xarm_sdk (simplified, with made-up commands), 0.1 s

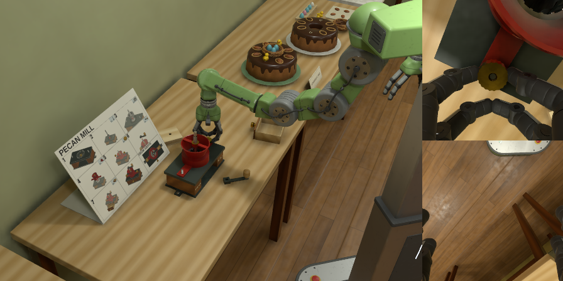R 342 -185 1082, 0 0 -100, 0 100 0, 126, tips 18 -74 147, 18 74 147, -18 74 147, -18 -74 147. L 439 555 916, -5 2 -100, 26 97 0, 23, tips 18 19 146, 18 -19 146, -18 -5 141, -18 5 141. Base. Camera -929 876 2078, 74 -18 -64, -23 -97 1
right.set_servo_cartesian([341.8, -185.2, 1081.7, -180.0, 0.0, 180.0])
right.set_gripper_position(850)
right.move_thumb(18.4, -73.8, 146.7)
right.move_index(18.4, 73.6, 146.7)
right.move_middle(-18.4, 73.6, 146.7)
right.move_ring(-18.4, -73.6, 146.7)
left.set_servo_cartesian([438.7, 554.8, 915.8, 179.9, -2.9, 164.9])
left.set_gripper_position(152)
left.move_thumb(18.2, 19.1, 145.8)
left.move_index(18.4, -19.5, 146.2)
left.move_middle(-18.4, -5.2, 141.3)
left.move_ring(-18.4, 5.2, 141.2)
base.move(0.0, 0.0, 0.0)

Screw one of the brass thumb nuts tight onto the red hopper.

right.set_servo_cartesian([341.5, -185.2, 1081.8, -180.0, 0.0, 180.0])
left.set_servo_cartesian([438.3, 554.1, 916.6, 179.9, -3.0, 160.9])
left.set_gripper_position(51)
left.move_thumb(18.1, -4.3, 134.9)
left.move_index(18.4, 14.4, 129.3)
left.move_middle(-18.4, 12.1, 131.9)
left.move_ring(-18.4, -12.1, 131.8)
base.move(0.0, -0.1, 0.0)
